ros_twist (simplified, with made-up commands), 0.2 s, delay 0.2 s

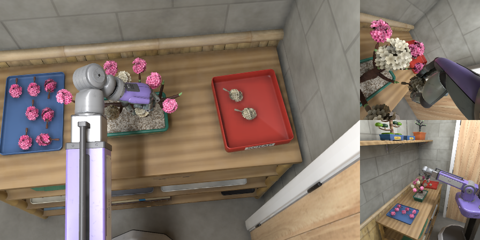R 494 -291 1025, -26 0 -97, -1 -100 0, 39, tips 15 19 122, 23 72 123, 6 72 123, -8 28 68, -17 30 59. Base. Camera 9 -212 2053, 36 -15 -92, -39 -92 0

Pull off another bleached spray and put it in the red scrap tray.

twist: {linear: {x: 0.000, y: 0.000, z: 0.000}, angular: {x: 0.00, y: 0.00, z: 0.00}}
gripper: {position: 0.024}
thumb: {thumb_x: 0.000, thumb_y: 0.000, thumb_z: 0.000}
index: {index_x: 0.000, index_y: 0.000, index_z: 0.000}
middle: {middle_x: 0.000, middle_y: 0.000, middle_z: 0.000}
ring: {ring_x: 0.000, ring_y: 0.001, ring_z: -0.011}
little: {little_x: 0.000, little_y: 0.000, little_z: 0.000}
cmd_vel: {linear: {x: 0.000, y: 0.000}, angular: {z: 0.00}}
